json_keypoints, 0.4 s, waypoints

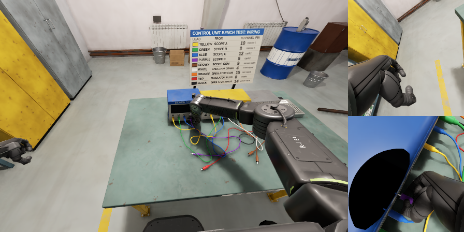R 644 -153 33, 34 54 -77, 1 -82 -57, 0, tips 9 30 90, 15 47 93, 5 38 53, -8 37 47, -18 35 43. L 377 489 189, 3 -4 -100, -87 -50 -1, 14, tips 14 -21 91, 14 -58 91, 5 -36 62, -9 -34 56, -18 -33 50. Base. Head -5 46. Camera 128 -7 604, 69 -6 -72, -9 -100 0
{"right": {"points": [603.1, -217.9, 125.7, 643.5, -144.7, 39.0, 643.7, -161.1, 27.6], "thumb": [9.5, 30.4, 89.8], "index": [15.2, 47.4, 93.2], "middle": [5.5, 38.0, 52.8], "ring": [-8.3, 36.8, 46.7], "little": [-18.2, 35.5, 42.7]}, "left": {"points": [373.7, 494.2, 308.4, 362.9, 480.8, 188.4, 392.0, 497.5, 188.6], "thumb": [14.2, -21.2, 90.5], "index": [14.1, -58.2, 91.1], "middle": [5.1, -36.5, 62.1], "ring": [-8.6, -33.5, 55.7], "little": [-18.1, -33.0, 50.1]}, "base": [0.0, 0.0, 0.000], "head": [-0.088, 0.804]}

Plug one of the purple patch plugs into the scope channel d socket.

{"right": {"points": [602.1, -218.3, 124.9, 642.5, -144.8, 38.5, 642.8, -161.4, 26.9], "thumb": [10.2, 30.5, 89.7], "index": [15.2, 46.4, 93.2], "middle": [5.5, 38.0, 52.9], "ring": [-8.3, 37.0, 46.6], "little": [-18.6, 35.4, 43.0]}, "left": {"points": [376.0, 494.5, 307.3, 364.8, 481.1, 187.4, 393.9, 497.8, 187.5], "thumb": [14.3, -21.3, 90.5], "middle": [5.2, -36.5, 62.2], "ring": [-8.7, -33.4, 55.6], "little": [-17.7, -33.1, 49.9]}, "base": [0.1, 0.1, 0.000], "head": [-0.085, 0.804]}
